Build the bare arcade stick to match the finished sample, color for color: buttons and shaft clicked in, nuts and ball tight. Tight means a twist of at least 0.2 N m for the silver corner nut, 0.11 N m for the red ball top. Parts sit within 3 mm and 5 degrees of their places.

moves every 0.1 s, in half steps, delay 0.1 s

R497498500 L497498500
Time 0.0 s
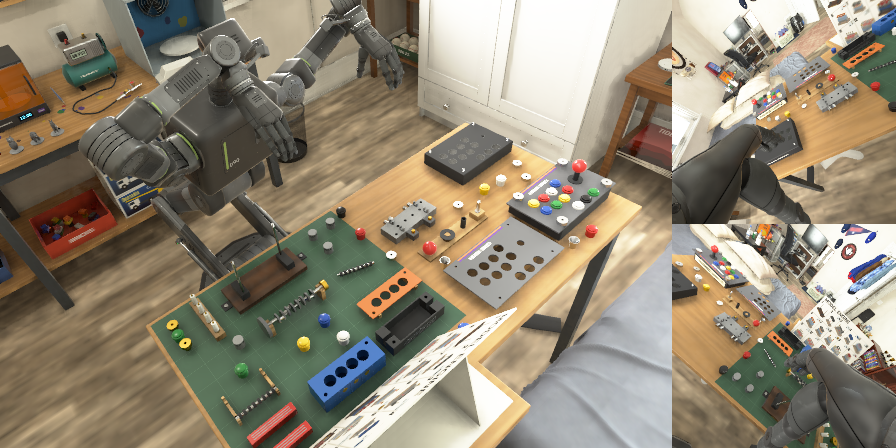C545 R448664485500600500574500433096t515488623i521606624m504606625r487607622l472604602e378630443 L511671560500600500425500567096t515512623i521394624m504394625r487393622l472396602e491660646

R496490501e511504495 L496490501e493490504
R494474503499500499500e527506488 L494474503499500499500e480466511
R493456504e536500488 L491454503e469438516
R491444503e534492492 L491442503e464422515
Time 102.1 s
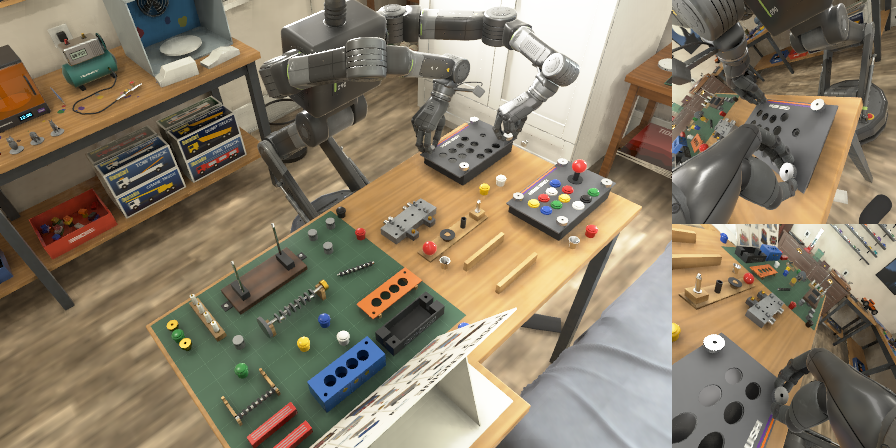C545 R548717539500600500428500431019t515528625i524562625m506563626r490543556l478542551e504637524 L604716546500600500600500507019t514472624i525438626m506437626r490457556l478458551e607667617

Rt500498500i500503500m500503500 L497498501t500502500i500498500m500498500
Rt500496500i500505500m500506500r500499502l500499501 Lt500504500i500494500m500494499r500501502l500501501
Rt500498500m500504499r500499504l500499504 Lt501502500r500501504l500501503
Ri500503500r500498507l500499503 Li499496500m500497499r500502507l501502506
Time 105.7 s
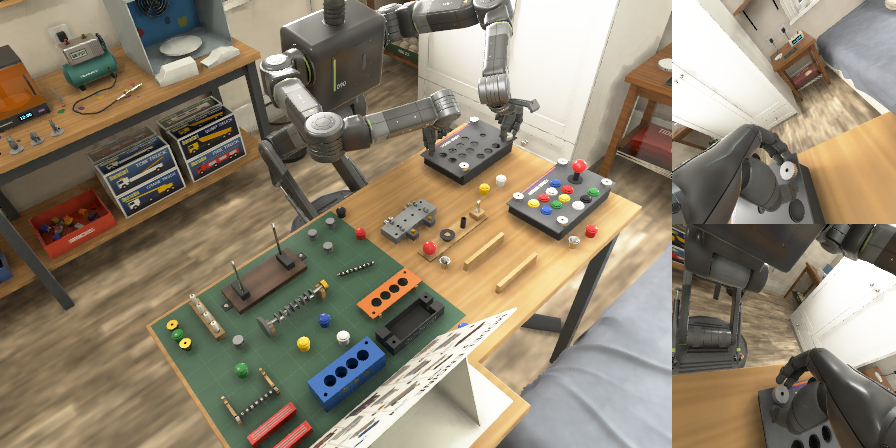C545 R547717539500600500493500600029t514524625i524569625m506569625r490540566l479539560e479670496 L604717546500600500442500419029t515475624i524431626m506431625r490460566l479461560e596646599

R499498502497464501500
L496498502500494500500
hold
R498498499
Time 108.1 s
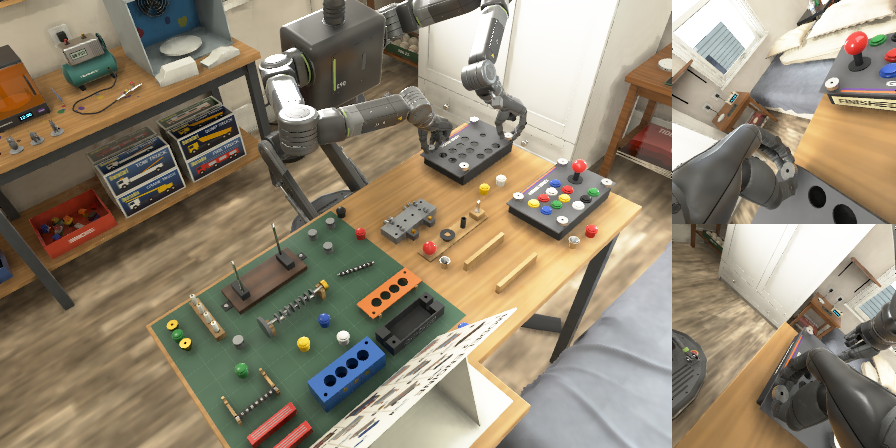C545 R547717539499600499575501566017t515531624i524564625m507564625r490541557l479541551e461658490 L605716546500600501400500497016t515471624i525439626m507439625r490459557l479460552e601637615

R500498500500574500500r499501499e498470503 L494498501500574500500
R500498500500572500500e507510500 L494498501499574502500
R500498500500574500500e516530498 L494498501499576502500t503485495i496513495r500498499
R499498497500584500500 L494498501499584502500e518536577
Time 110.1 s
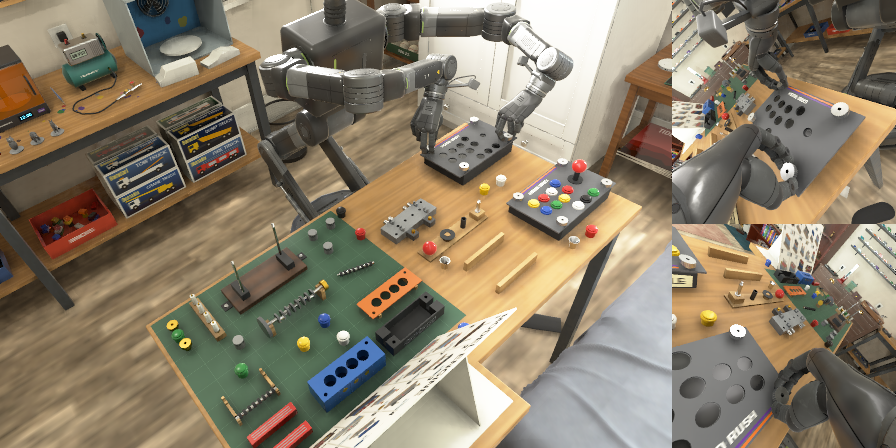C545 R548717539501600500451501413017t514530624i524561625m506563625r490543556l478541551e501652514 L604716546500600499593500536017t516471624i524439626m507439625r490457556l478459551e609668625

R496498502501536503500e512450529 L499498504501536498500t501484496
R494498501502532501500e513392559 L499498504501534498500e492498476
R496496499500522500500e511408556 L499498502503522499500
hold
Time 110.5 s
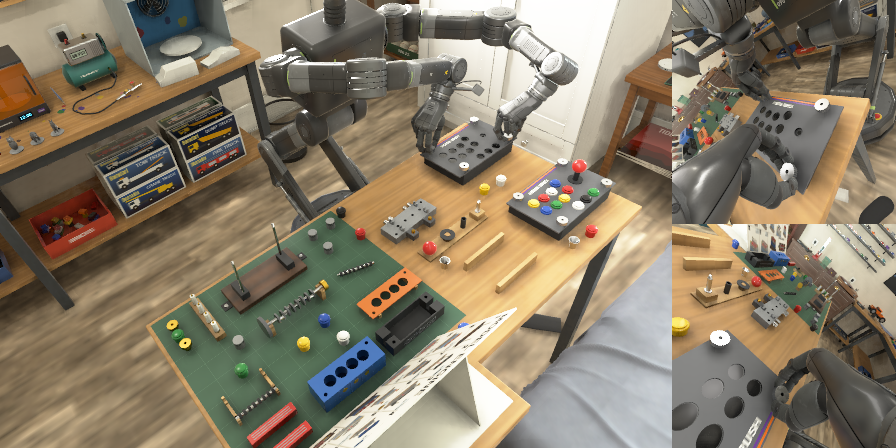C545 R548717539501600500431500427017t515531624i524562625m506563625r490543556l478541551e504643520 L604716546500600499599500510017t515471624i524440626m506439626r490457556l478459551e608668618

L499496502
hold
hold
R496496499502502501500t501509498i499497499m500497499 Lt501492498i499507498m500504498
Rt501500500i500499500m500499500 L501498503t500501500i500501500m500501500
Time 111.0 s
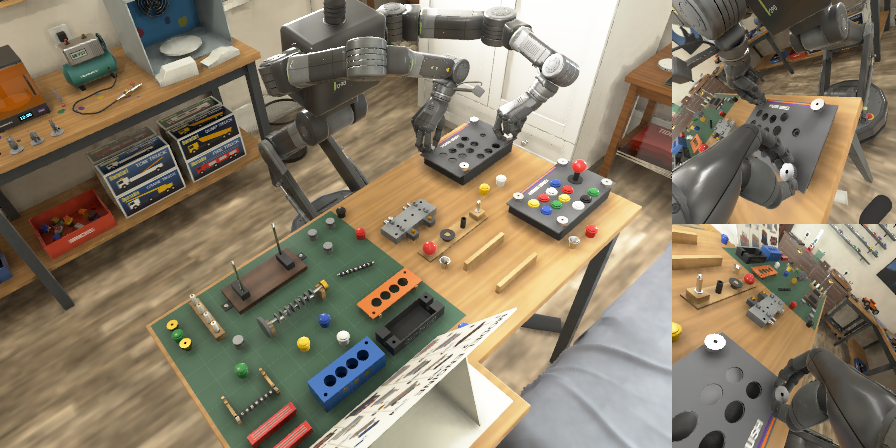C545 R548717539501600499428500430017t515531624i524562625m506563625r490543556l478541551e504637524 L604716546500600500600500506017t515471624i524440626m506439626r490457556l478459551e607667616

Rt500499500i500501500m500501500e500512493 Li500499500m500499500
Rt500499500i500502500m500502500 Lt500501500i500499500m500498500
Rt500499500i500503500m500503500 Lt500502500i499498500m500498500
R497498501t501499500i500503500m500503500 Lt500503500i499498500m500498500
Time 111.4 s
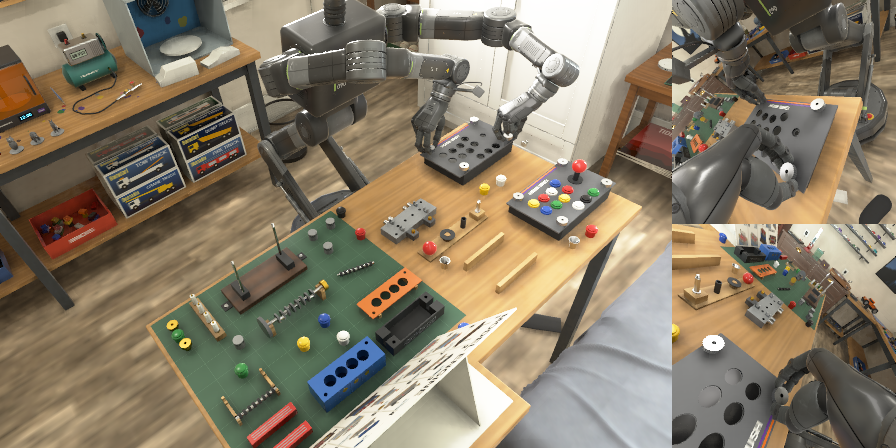C545 R548717539501600500427500431021t515527625i524563625m506564625r490543556l478541551e504639523 L604717546500600500600500506020t515473624i524438626m506437626r490457556l478459551e607667616

Rt501498499i500503500 Lt500504500i499492499m500493499r500502504l500500502
Lt500501500r500501503l500501503
Rt500499500i500502500m500501500r500499502l500499501 Li501496499r500502507l501502506
Rm500501500r500497503l500499503 Li501500500m501500500r500500504
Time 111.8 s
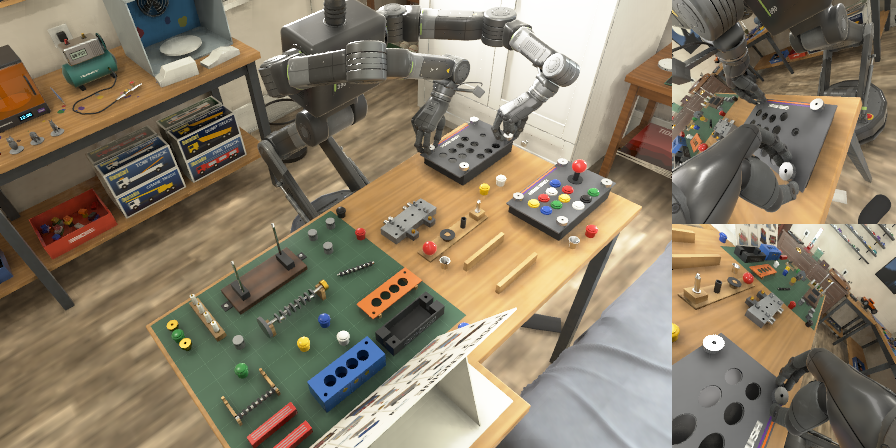C545 R548717539500600500428500431026t515526624i524567625m506567625r490543556l478541551e504639523 L605717546500600500600500506030t515476624i523431626m506431625r490458559l478459553e607667617

Ri500501500m500501500r500497504l501498506 Lr500500504l500500503
Ri500501500m501501500r500499506 Li500501500r500500502l500500502
R497498501500476500500r500500505e494516484 L496498499498476499500l500500502
R497498501500434500500r500500504l500500503e483544457 L497498501498434499500r500501502
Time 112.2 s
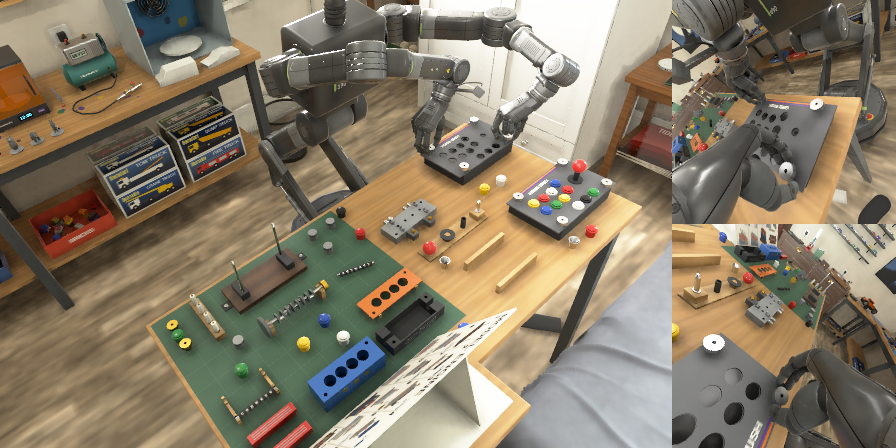C545 R548717539500600500428500431028t515525624i524568625m506568625r490540561l479539556e504639523 L605717546500600500600500507030t515476624i524431626m507431625r490459564l479460558e607667617

R497498501501400498500l500500502e469560438 L499498502500402500500
R497498501501388498500r500500502l500500502 L496498502500388500500
R497498501501392498500 L496496499497390501500e508486599
R497498501498400499500 L496494499497398501500
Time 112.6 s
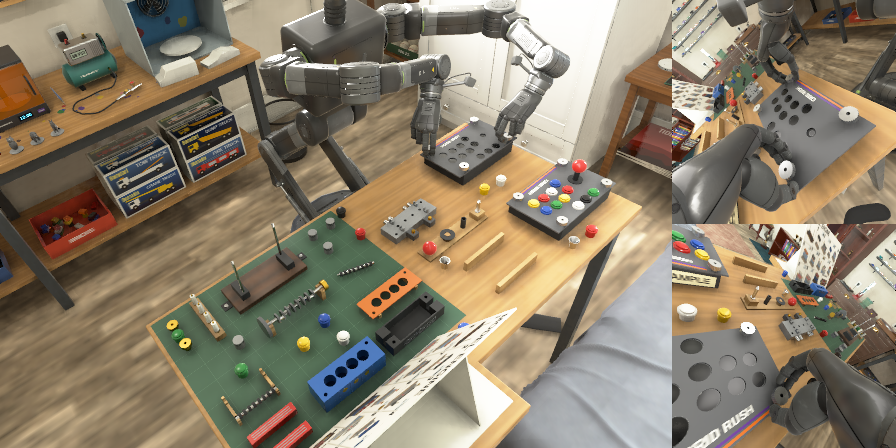C545 R548717539500600501479501402028t515525624i524568625m507568625r490540565l478539559e498647512 L605717546501600501580499561029t515476624i524431625m507431625r490460566l479460559e610667633

R497498501498406499500 L497496501497402501500e498468564
R497498501500414500500 L496496499497412501500
R497498501500418500500 L496496499497418501500
R497498501500422500500 L496496499500422500500e497472512
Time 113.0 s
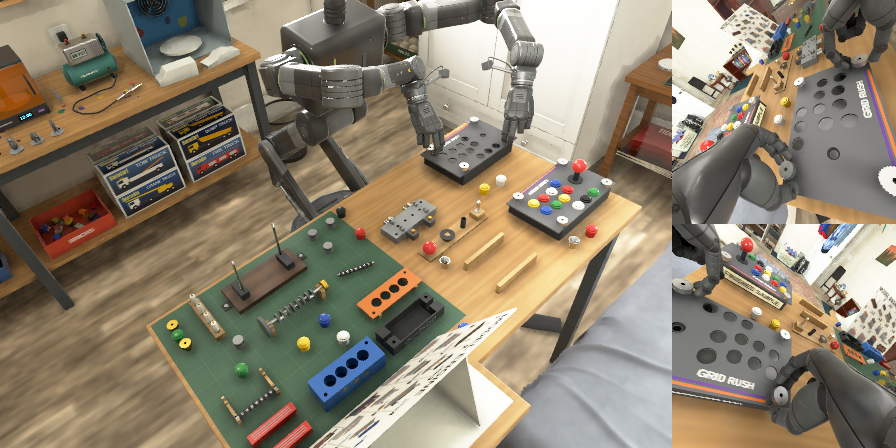C545 R548717539500600501544501410028t515525624i524568625m507568625r490540566l478539559e487643505 L605717546501600500523500597029t515476624i524431625m507431625r490460566l479460559e610661646

R498498499501422498500 L497498501500420500500e497466498
R497498498501420498500 L497496501500420500500
R496498499501418498500 L497498501500418500500
R497498501500412500500 L498496499500412500500
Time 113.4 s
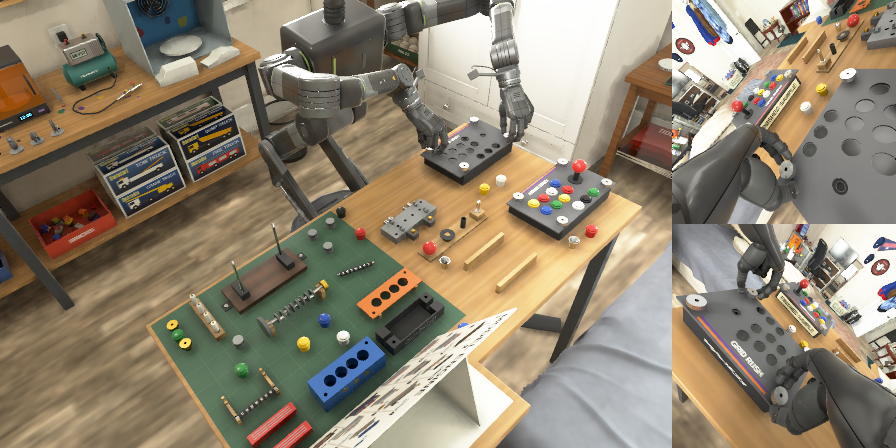C545 R548717539499600500585501448028t515525624i524568625m507568625r490540566l478539559e474644497 L604717546500600501469500595029t515476624i524431625m507431625r490460566l479460559e610655646

R497500501502410501500 L498496499500408500500e499488437
R498500499502418501500e456496487 L498496499501414498500
R498498499503426499500 L498498499501424498500
R500494500501430498500 L498496499501428498500
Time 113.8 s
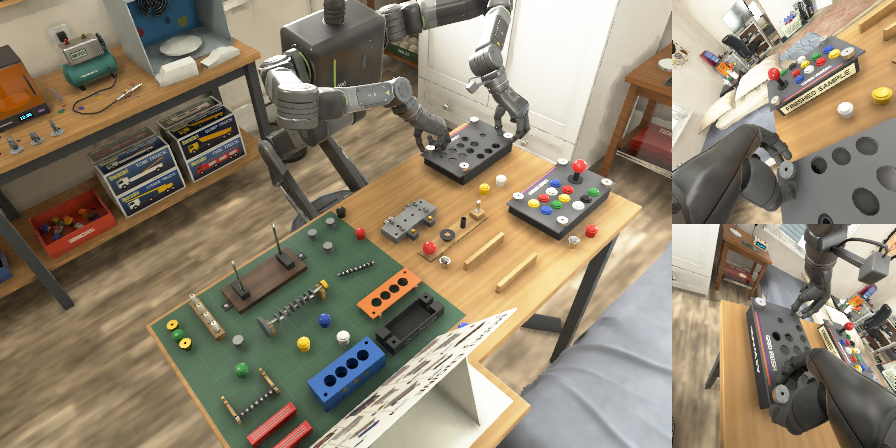C545 R547717539498600500600502506028t515525624i524568625m507568625r490540566l478539559e462646493 L604717546500600500420500560029t515476624i524431625m507431625r490460566l479460559e609653636

R500500500501432498500e493538488 L498502503502430501500
R500496500501432498500e497572483 L497498501500432500500
R498498499500432500500e506598484 L498498499500432500500
R498496499500424500500e521604495 L498494499501424498500e481498432
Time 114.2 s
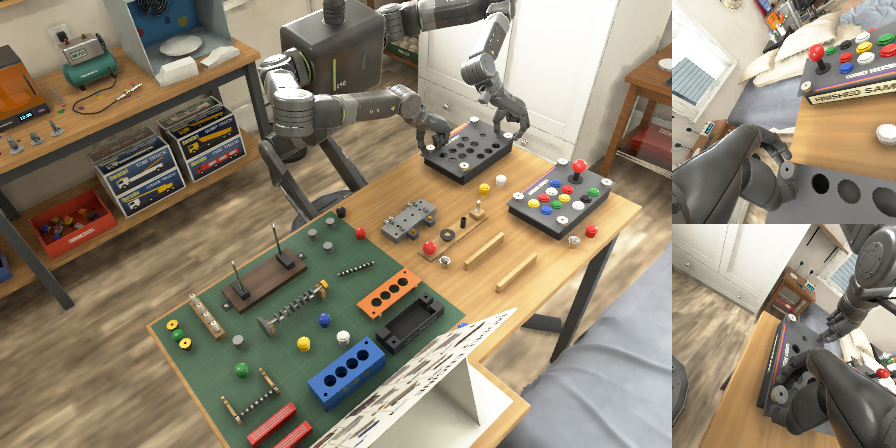C545 R548717539499600500586501551028t515525624i524568625m507568625r490540566l478539559e460652491 L604717546500600500401500515029t515476624i524431625m507431625r490460566l479460559e608653623

R497500501500410500500 L496498502502410501500e471490421
R496500502500396500500 L496498502502398501500e460468416
R499498502500390500500 L499498502502392501500e452456417
R499498502500386500500 L500496500500388500500e454468428
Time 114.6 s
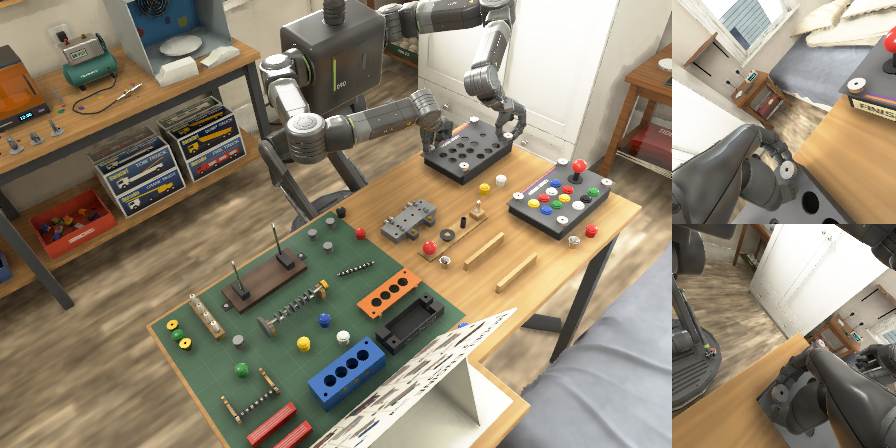C545 R548717538499600499541501591028t515525624i524568625m507568625r490540566l478539559e468668492 L604717546499600500410499456029t515476624i524431625m507431625r490460566l479460559e602650608

R501498503500386500500 L500496500500386500500e459486436
R499498504500402500500e579494544 L499496502501404498500
R499498502498444499500 L499496502500446500500
L498498503500482500500
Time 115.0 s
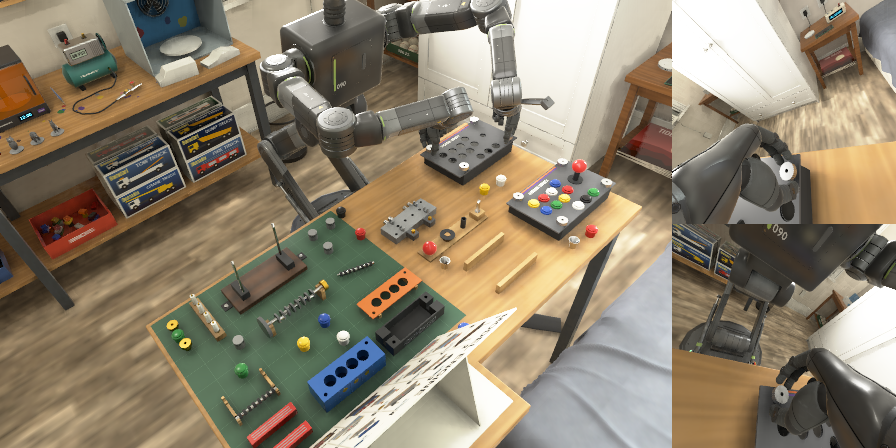C545 R548717539500600501467499594028t515525624i524568625m507568625r490540566l478539559e485669500 L604717546500600500465500406029t515476624i524431625m507431625r490460566l479460559e594646596

R497498501497498501500
R497498501
Rt500502500m500499500 Lt500498500i500502500m500501500
Rt500505500i500496500m500496500 Lt500495500i500505500m500505500
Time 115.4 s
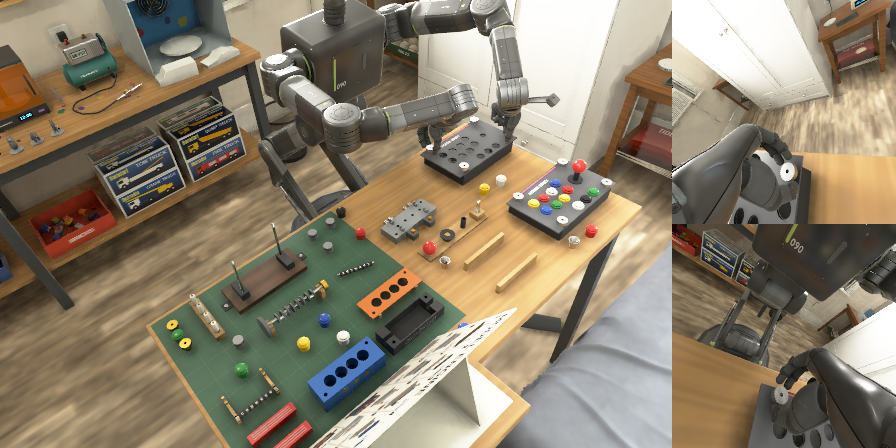C545 R548717539500600500459500591028t515525624i524568625m507568625r490540566l478539559e487669501 L604717546500600500473500404029t515476624i524431625m507431625r490460566l479460559e594647595

Lt500495500i500505500
Rt500505500m500496500 Lt500495500i500505500m500505500
Rt499499500i500496500m500496500 Lt500500499i500505500m500505500
Rm500501500 Lt500501500i500505500m500505500
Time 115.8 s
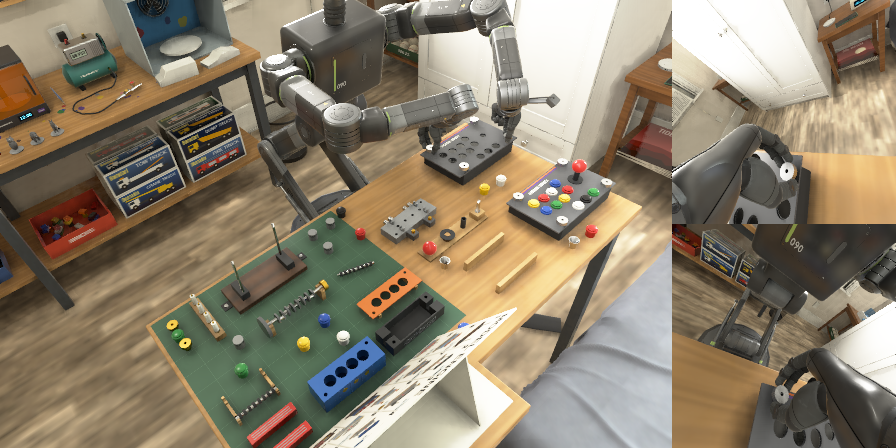C545 R548717539500600499459500591021t515529625i524565625m507565625r490540566l478539559e487669501 L604717546500600500473500404021t515472625i524436626m507436625r490460566l479460559e594647595

Ri500496500 Lt500496499i500502499m500501499
Rt500507498i499499499m500497499 Lt501487497i499503498m499502498r500500499l500500499
R498498499t501513497i499497499m499494499r500500497l501500498 Lt502481495i499505498m499505497r500500497l500500497
Rt501509498i499498499m499495499 Lt502480494i498507497m499507497l501500497
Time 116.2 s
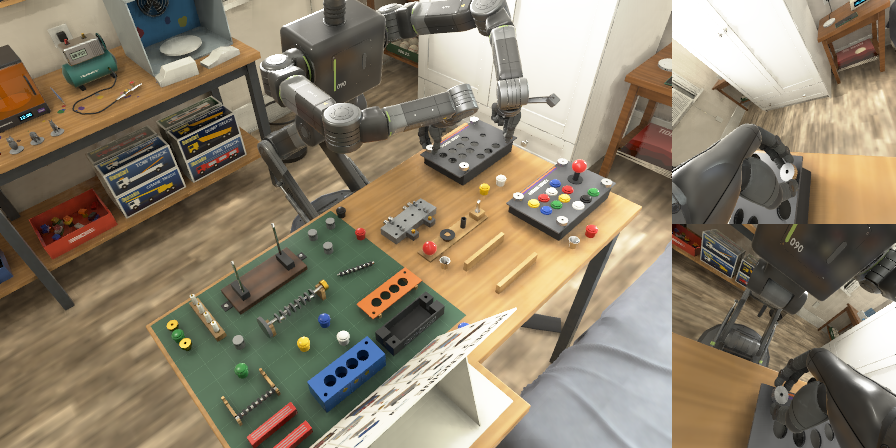C545 R548717539500600499459500591020t515528624i524563625m507565625r490540566l478539559e487669501 L604717546500600500473500404019t515472624i524438625m507438625r490460565l479460559e594647595

R497498501500502500500t501509498i499496499m500495498r500500497l501501497 L496496502500502500500t502482495i498508498r500500497
R499498502500534500500t501510498i499494499m500494498r500500497 L498496503500536500500r500500497l501499498e499484504
R499498502500578500500t501511497i499494498l501500498 L499496502500578500500l500500498
R497498501498606499500t500512497m500494498r500500497l500500498e415496455 L499496502500606500500t501483495i499509497r500500497l500500498
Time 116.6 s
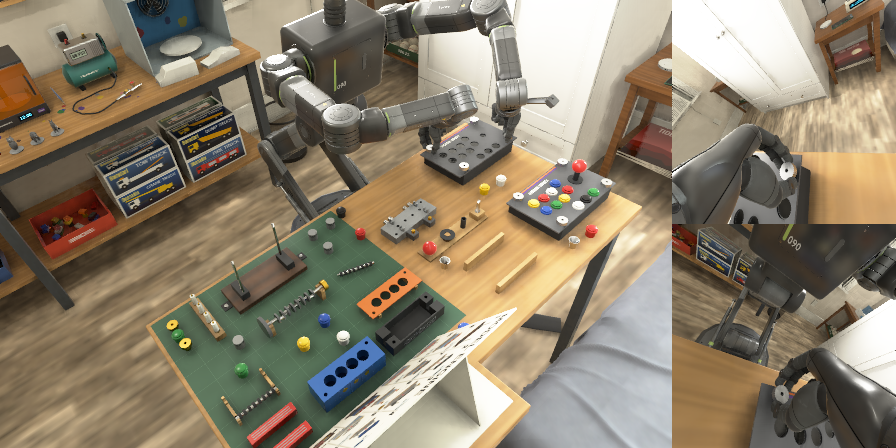C545 R548717539499600499467500594018t515531624i524564625m506564625r490540562l479540556e486669500 L604717546499600500465500406017t515470624i523438625m506438625r490460562l479460556e594646596

R497498501498612499500t500513496i499493498m500493497l500500498e447494472 L497496501500612500500t500483495l500500498e519468551
R500498500500612500500t501515496i499492498m500492497r500501497l500500498e416474467 L499498502500612500500r500499497l500499498
R500498500502610497500t502515495m499491496r500501497l500501498e419452474 L499498502500608500500
R497498501501598496500t501514496i498493498m499493497l500501498 L498498503500598500500
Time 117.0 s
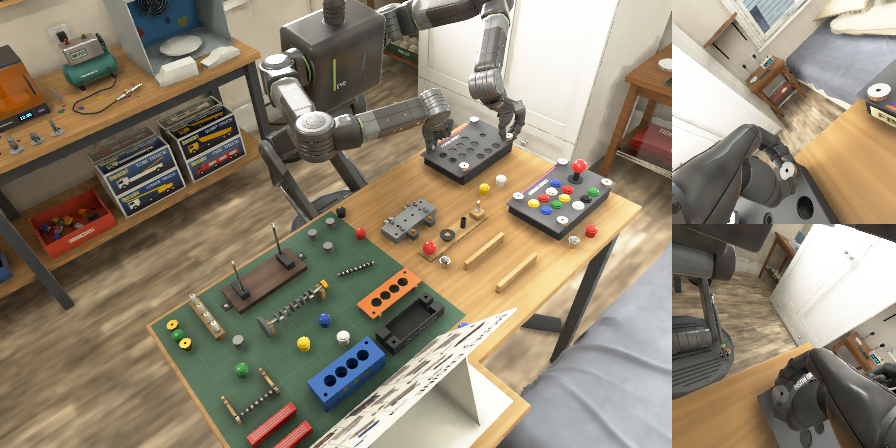C545 R548717539498600499540502591017t515531624i524563625m507564625r490540559l479540554e469666492 L604717546500600501410500456017t516470624i524438625m506438625r491459558l479460553e598639606

R500496500499584497500t501515495i498492497m499492497r500501498e463436497 L496496502500584500500t499483495r499499499l500499499e520492567
R500498500500576500500l500501499 L497498501499576502500e525508570
R500496500500572500500m500492497r500501499l500501499 L497498501497572501500e527522571
R500498500500570500500r499502499e499488502 L499498502498570499500t499485495i498510497r500499499l500500499
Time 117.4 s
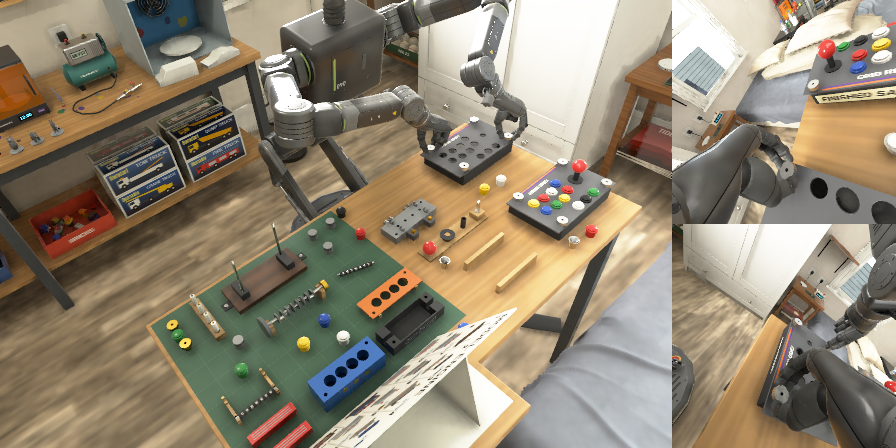C545 R547717539499600500587501550017t515531624i524563625m506563625r490542557l478541552e460654490 L604717546500600501402500518017t516469624i524437625m506438625r490458557l478458552e603638620

R500498500500570500500e508534496 L498496503500570500500
R499498497500578500500i499494498m500493497 L499498502500576500500
R498498499498588499500t501516495i499493498 L499498502499586502500
R500496500498592499500 L498496503499590502500
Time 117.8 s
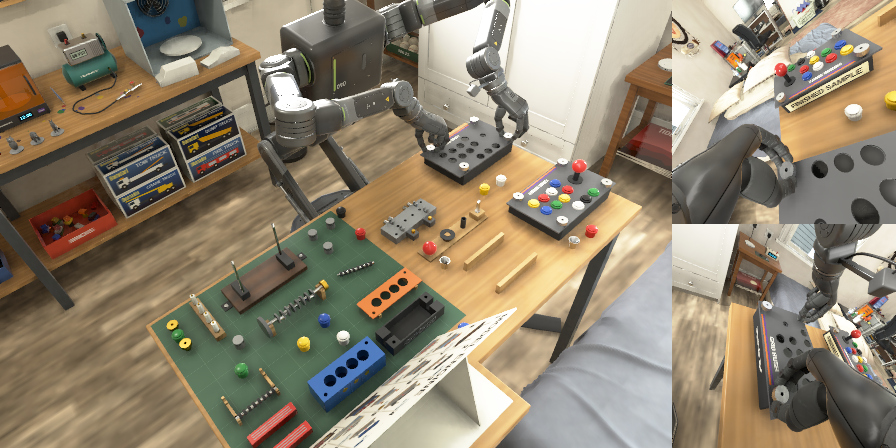C545 R547717539499600501600501501017t515531624i524563625m506563625r490543556l478542551e461655491 L604717546501600501423500564017t515469624i524437626m506437625r490458556l478458551e607642634

R501496498498586499500 L498498503499586502500e503510550
R499496497498578499500 L499498502499576502500
R499496497498572499500 L497496501499572502500e504520522
R499498497499570502500 L498496499497570501500e509550516
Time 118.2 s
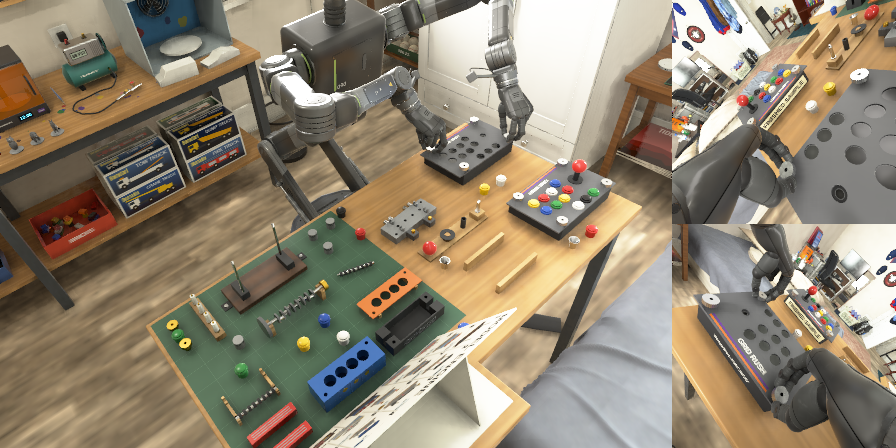C545 R548717539500600501583500445017t515530624i524562625m506563625r490543556l478542551e473655494 L604717546501600501472499596017t515469624i524437626m505437625r490457556l478458551e608645644

R499498497499572502500 L498496499497568501500e512564511
R497498498499572502500 L500498500500570500500e512572501
R497496498500580500500e562480544 L500498500500578500500e509576480
R497498498502588501500e563446557 L499498502500588500500e506566458
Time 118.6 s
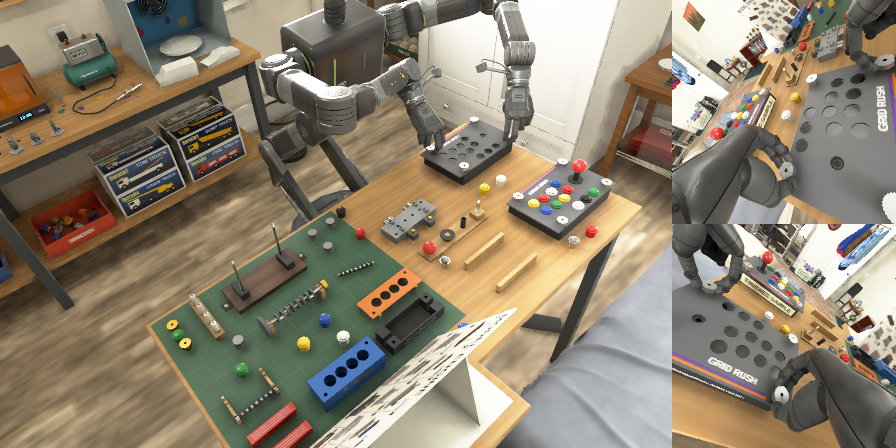C545 R548717539501600501547500412017t514530624i524561624m506563624r490543556l478542551e486656501 L604717546501600500521500598017t515469624i524437626m505437625r490457556l478458551e610656646

R497498498501600503500e562436566 L499498502500600500500
R497496498499606502500 L497498501500606500500
R497496498499598502500e545538533 L497496501500598500500
R496496499501574503500 L496496499500574500500
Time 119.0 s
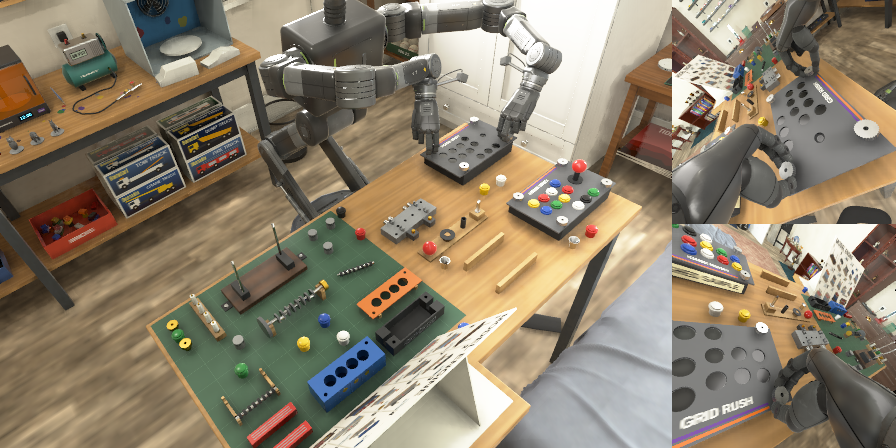C545 R548717539501600500483501402017t514530624i524561624m506563624r490543556l478542551e497648512 L605717546500600500577500564017t514469624i524438626m505437625r490457556l478458551e610666634

R496498499502550501500t504517495i498495499 L496496499501548498500
R496496499500540500500e512508511 L497496501501538498500
R496498499500538500500e513474521 L497496501501538498500
R496498502501536503500e515414546 L497496501500538500500
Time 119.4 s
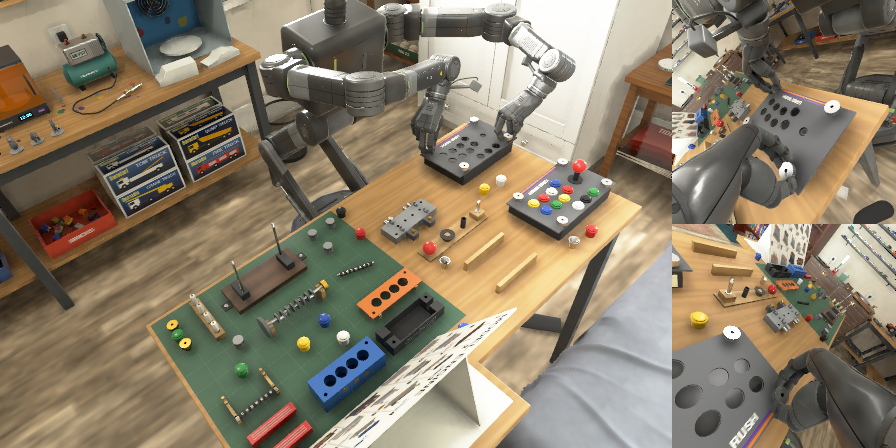C545 R548717539501600500444501417017t514530624i523562625m506563625r490543556l478542551e502654514 L605717546500600499596500527017t514469624i524438625m505437625r490457556l478458551e609667623

R497496501502532501500e512386564 L497496501500530500500e491500474
R496496499e505420547 L496496502501516498500
L496496499501506498500
L496496499
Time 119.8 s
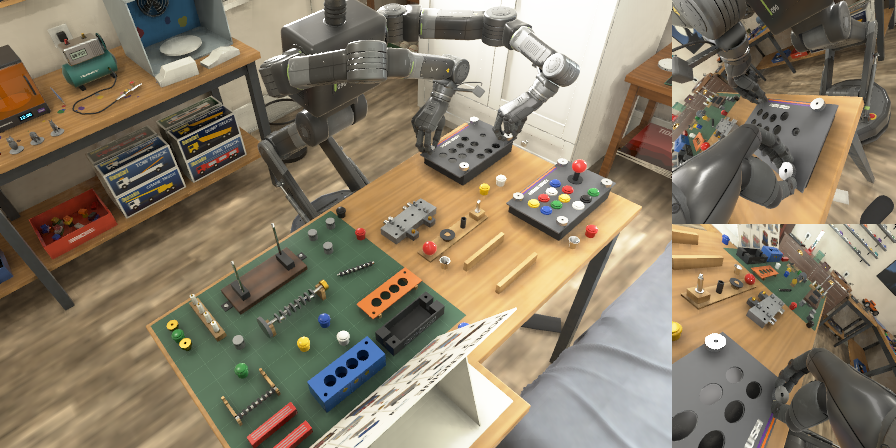C545 R548717539501600499428500430017t515530624i523562625m506563624r490543556l478542551e504638523 L605717546500600499600501507017t514470624i524438625m505437625r490457556l478458551e607667617

hold
hold
hold
Rt501510498i500497499m500496499 Lt500491498i499505499m501504499
Rt500501500i500499500m500499500e502512494 Lt500499500i500501500m500501500
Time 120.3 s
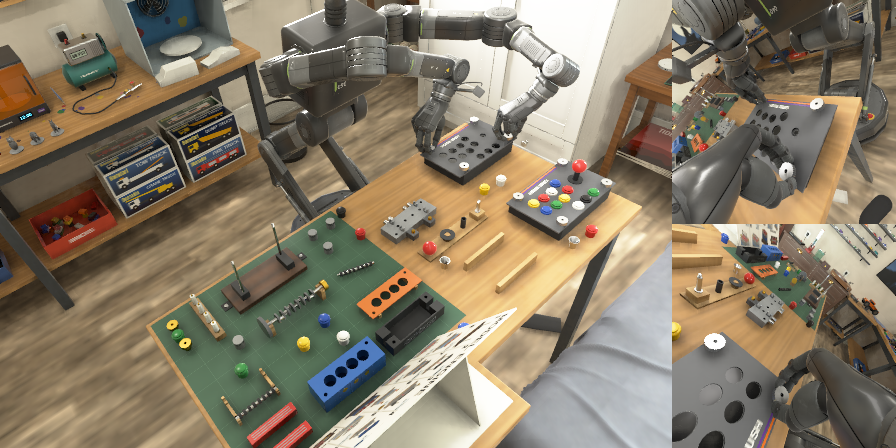C545 R548717539501600500428500430017t515530624i523562625m506563624r490543556l478542551e504637524 L605717546500600500600500507017t514470624i524438625m505438625r490457556l478458551e607667617

Rt500499500i500501500m500501500 L497498501t500501500i500499500m500499500
Rt500499500i500502500m500502500 Lt500501500i500498500m499498500
Rt500499500i500503500m500503500 Lt500501500i500498500m500498500
Rt500499499i500503500m500503500 Lt500502500i500497500m500497500
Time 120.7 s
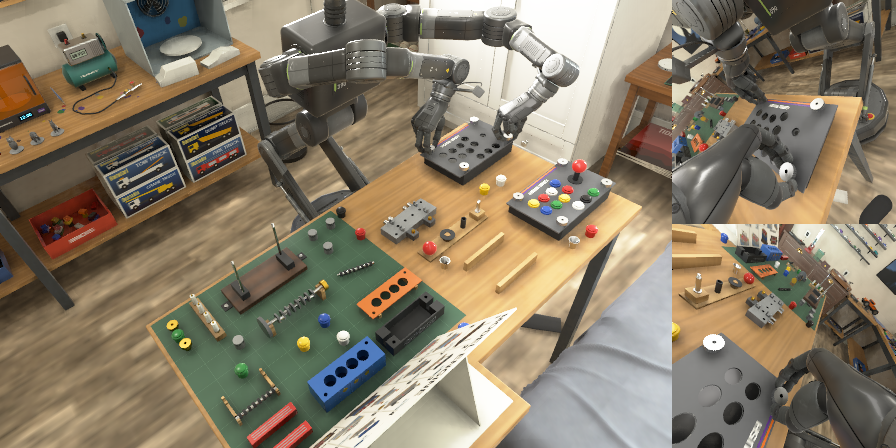C545 R548717539500600500428500431022t514527625i524563625m506564625r490543556l478542551e504638523 L604717546500600500600500507021t514473625i524437626m505436625r490457556l478458551e607667617

Rt500497499i500503500 Lt500503500i500497500m500497500
Li500496500r500501501l500501501
Rt501499500i500502500m500501500r500499502l500499501 Lt501501500m500498500r500503503
Ri500502500m500502500r500498504l501498503 Lr500502506l501502505
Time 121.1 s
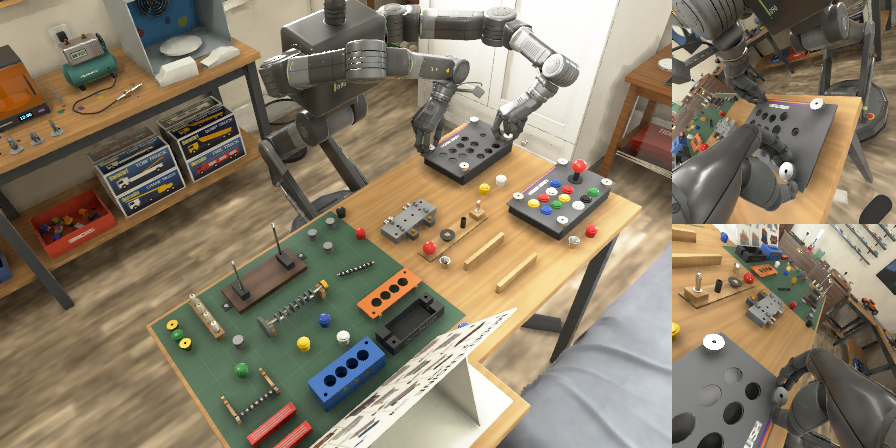C545 R548717539500600500428500431027t514524624i524567625m506567625r490543556l478542551e504638523 L604717546500600500600500507027t514475625i524433626m505433625r490458557l478459551e607667617

Rr501497505l501497504 Lm501499500l501501504
Rr500499506l501499505 Lr500500503
R497500501500482500500e496518485 L497498501500480500500r500500502l500500502
R497500501500440500500r500500504l500500502e485544458 L497498501500438500500r500500502
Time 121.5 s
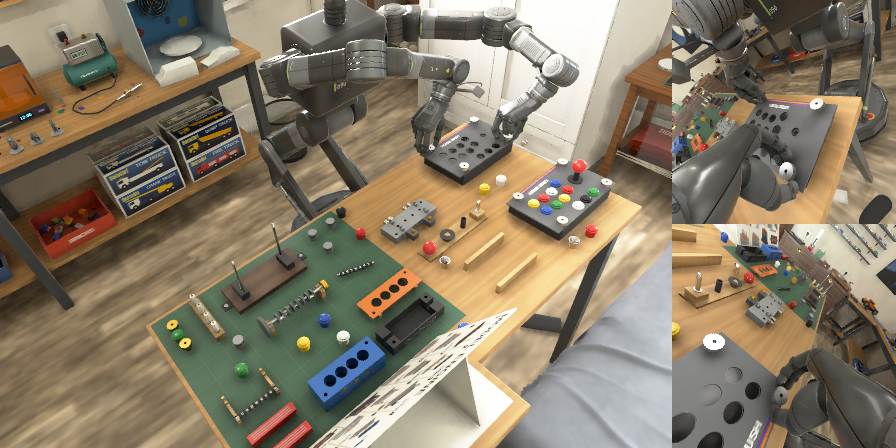C545 R548717539500600500429500430029t515525624i524568625m506568625r490540562l479539556e504638523 L604717546500600500600500508028t515475625i524432626m506432625r490460562l478460556e607667617

R497498501500404500500r500500502l500500502e471560439 L499496502500404500500r500500502l500500502
R497496501499390497500r500500502 L498496503500390500500r500500502
R497496501499392497500l500500502 L497494501498390499500r500500502l500500502
R497498501500400500500 L496496499498398499500e502476579
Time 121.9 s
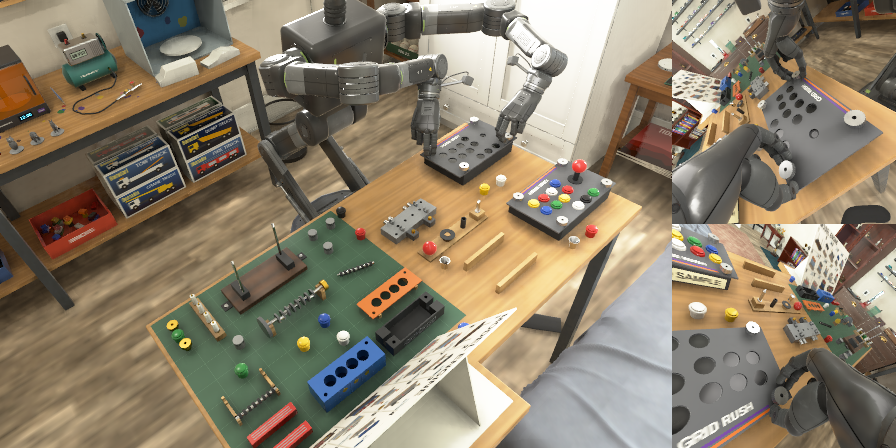C545 R548717539500600501487501401029t515525624i524569625m506569625r490541565l478539559e498646513 L605717546500600501574499567028t515475625i524432626m506432625r490460565l478460558e610666633

R498498499500406500500e444496455 L496496499497406501500
R498498499500412500500 L496496499497412501500l501500501
R497498501501418498500l501500500 L496496499497418501500e496470531
R497498501501424498500 L496496499500422500500
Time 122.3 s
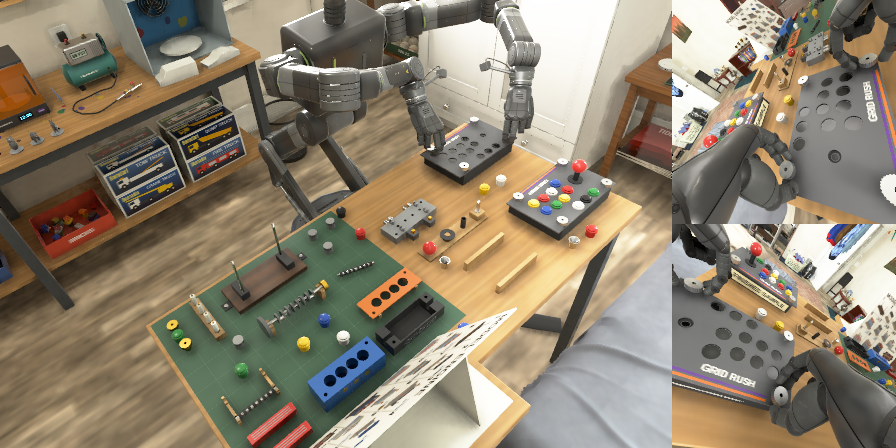C545 R548717539499600501550501413029t515525624i524569625m506569625r490541566l478539560e487645504 L605717546501600500518500598028t515475625i524432626m506432625r490460566l479461559e610661646

R497498501500422500500 L497498501500420500500e497468498
R496500499500420500500 L497498501500420500500
R497498498501418498500e429504469 L498496499500416500500
R497498498501414498500 L498498499500412500500
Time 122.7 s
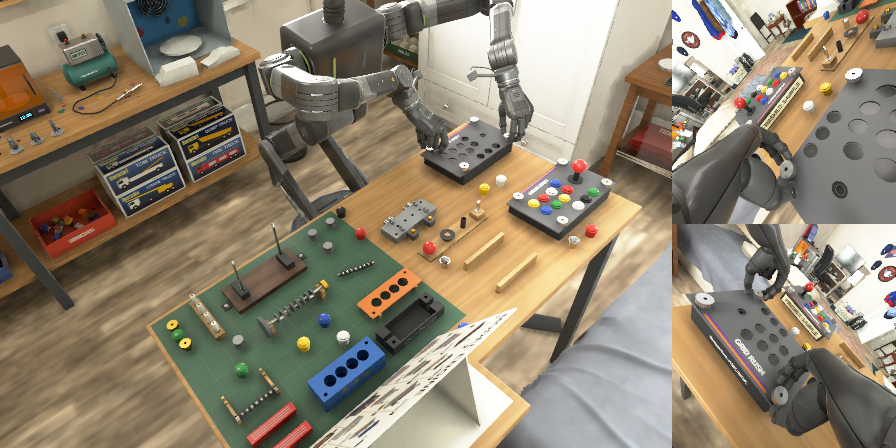C545 R548717539499600500588501453029t515525624i524569625m506569625r490541566l479539560e474645497 L604717546500600501463499593028t515475625i524432626m506432625r490460566l479461560e610655646

R498498499500410500500 L498496499498410499500e498486438
R498498499502416501500 L498494499498414499500
R497496501503426499500 L497496501501422498500
R500496500503430499500 L497498501503428499500
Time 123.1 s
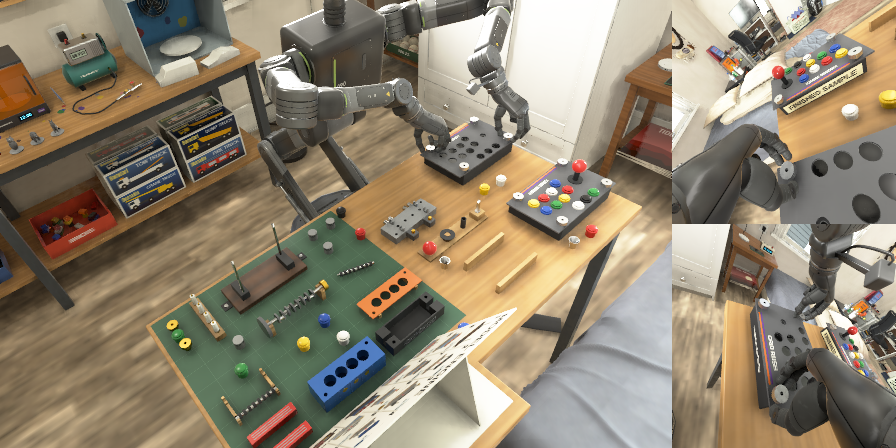C545 R547717539498600500599502511029t515525624i524569625m506569625r490541566l479539560e463645493 L604717546500600499417500556028t515475625i524432626m506432625r490460566l479461560e609653636

R500498500501432498500 L497500501502430501500e488492429
R500498500501432498500e497562486 L498498499502430501500
R499498502501432498500e501594484 L497496501502432501500
R497500501500424500500e520610492 L497498501503426499500
